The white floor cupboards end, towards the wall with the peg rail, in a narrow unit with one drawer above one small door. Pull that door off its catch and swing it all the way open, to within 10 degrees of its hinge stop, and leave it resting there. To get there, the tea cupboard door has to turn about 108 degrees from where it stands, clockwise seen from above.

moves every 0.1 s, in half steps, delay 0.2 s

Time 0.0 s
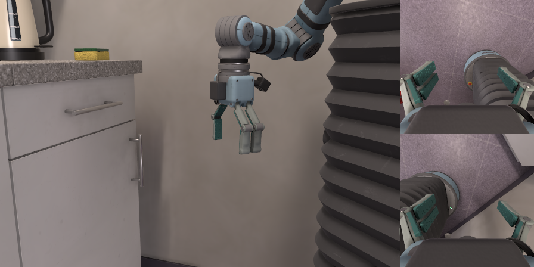C513 R516550439500600500455500589120e559493481 L552550301500600500455500589120e602511326

hold
R500504500 L500504500
R500516500e500516500 L500516500e500516500
R500532500e498532501 L500532500e500534500
R500546500e502546499 L500546500e500544500
R500550500e505548496 L500550500e503544501
R500546500e503544497 L500546500e503542501
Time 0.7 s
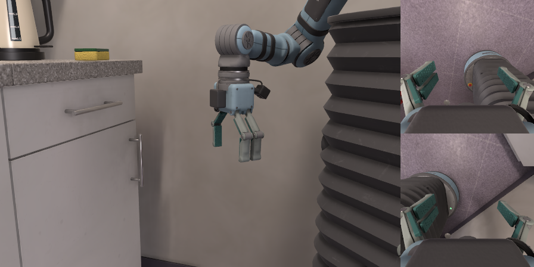C513 R516555439500600500455500589120e559497480 L552555301500600500455500589120e602515327

R500540500e500542500 L500540500e500542500
R500540500e500542500 L500540500e500542500
R500540500e500542500 L500540500e500542500
R500540500e500542500 L500542500e500542500
R500532500e495536506 L500532500e497540499
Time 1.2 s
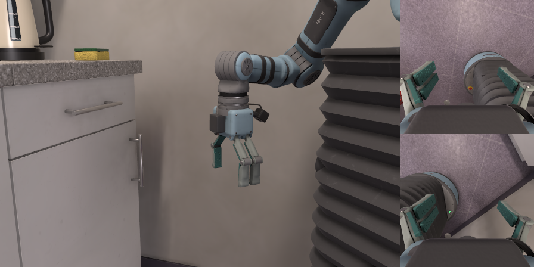C513 R516567439500600500455500589120e560509480 L551568301500600500455500589120e603526327

R500518500e494524506 L500518500e497532499
hold
hold
hold
hold
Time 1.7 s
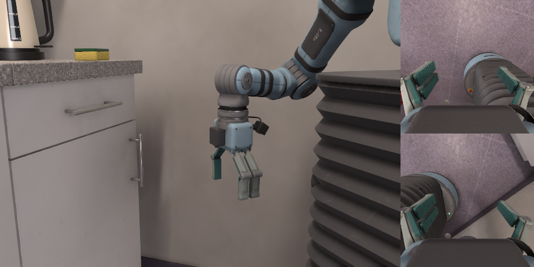C513 R516573439500600500455500589120e559517481 L551573301500600500455500589120e602535326

R498502501500502500494
R485506511497508505500
R470510524495516510484
R458514534494522514500
R451516543493528519488
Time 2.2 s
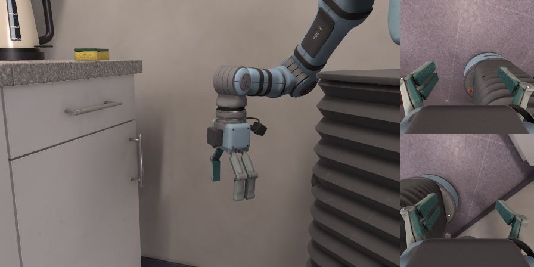C513 R514574440498600499458500591111e558516482 L551573301500600500455500589120e602535327

R445516551495530523500
R443514553495530523487
R445512557495532525500
R446510561498532526486
R449506564500530527500
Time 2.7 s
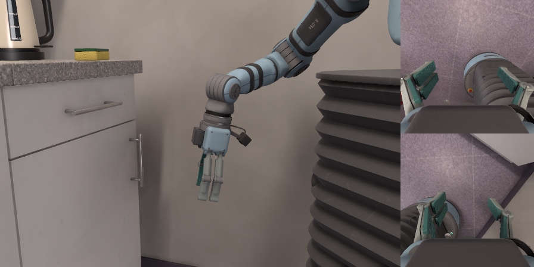C513 R500578453480598496484500599084e556504490 L551573301500600500455500589120e602535326

R450504568500530527486
R453504569502530527500
R454502573505530528487
R455498577505528528500
R458496578507528527495
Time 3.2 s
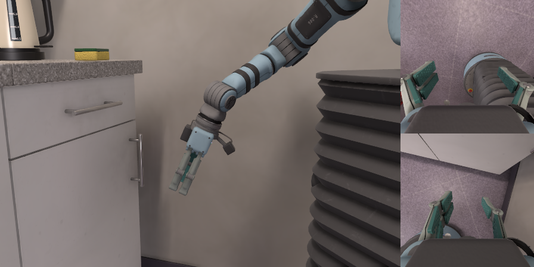C513 R486580471458591505513500599060e555498494 L551573301500600500455500589120e602535326

R459494582509530529500
R461492583511528528500
R462488587513528527500
R466486586513526527500
R471486580514524525500
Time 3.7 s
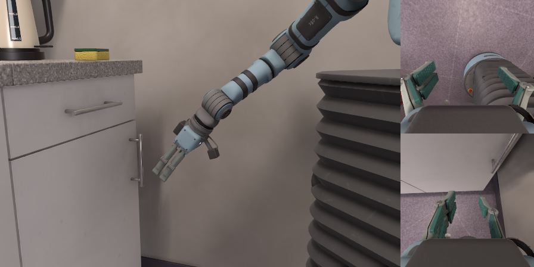C513 R475578493441577523537500593050e556499494 L551573301500600500455500589120e602535326

R478488570513520521500
R485490551509516516500
R490494535508512512500
R495496518
R499498509
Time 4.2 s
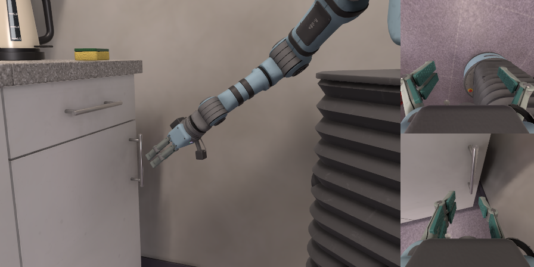C513 R468575511434563541553500585050e555504490 L551573301500600500455500589120e602535326

hold
hold
R485498511
R468498525501502502497
R458500532
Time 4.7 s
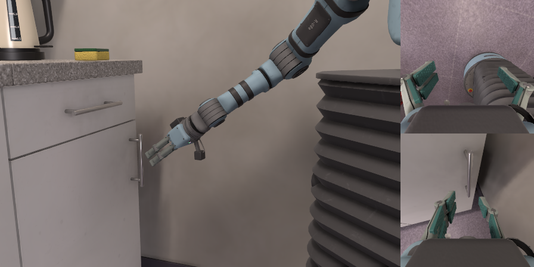C513 R468575513434561543555500584050e555505489 L551573301500600500455500589120e602535327

R456500535500500500487
R456498535
R460498532500500500489
R466498525
R476498516
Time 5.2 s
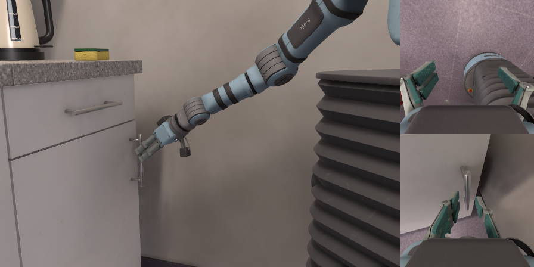C513 R456575522434561543555500584033e545509482 L551573301500600500455500589120e602535326

R488498508
hold
R499498503
R499498503500500500472
R500500500
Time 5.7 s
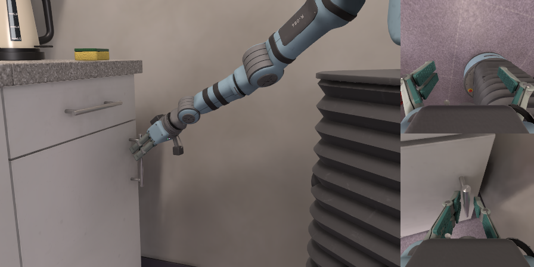C513 R452575525434561543555500584028e536509476 L551573301500600500455500589120e602535327

hold
hold
hold
hold
R503500501
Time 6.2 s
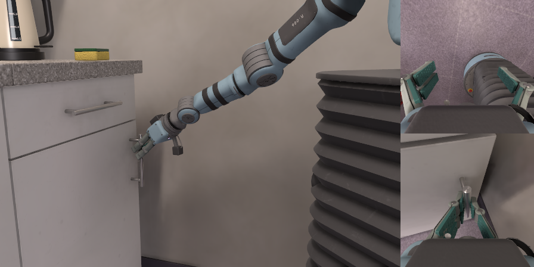C513 R452575525433561543555501584011e536509475 L551573301500600500455500589120e602535327

R514500498
R527500492502502499500
R543500482
R557500474501504497500
R574500462501506496500
R580500456501506496500
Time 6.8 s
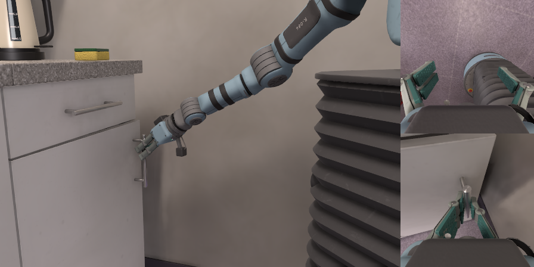C513 R456575523433560544556501583011e544509481 L551573301500600500455500589120e602535327

R584500448501506496500
R583500444500506494500
R583500438500508494500
R578502436501508496500
R576502430499508496500
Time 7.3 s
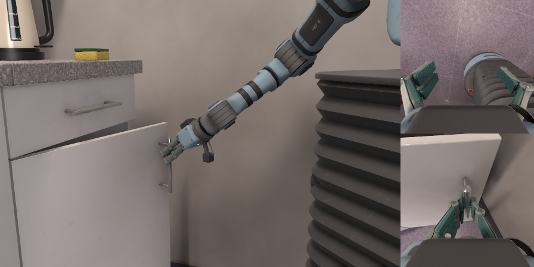C513 R478575510437560550562501578011e560503492 L551573301500600500455500589120e602535327

R570502430499508496500
R565502427501508496500
R556502432501506497500
R549502436499506498500
R539502446499506496500
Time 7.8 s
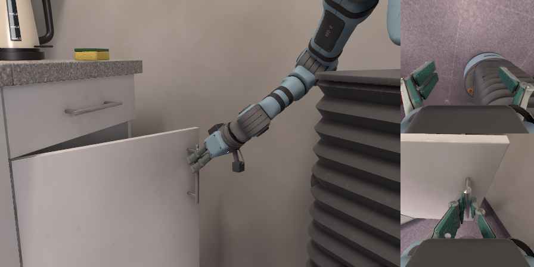C513 R497574490442560555569501572011e574511488 L551573301500600500455500589120e602535327

R530502457499504496500
R523502467499502496500
R515502483
hold
hold
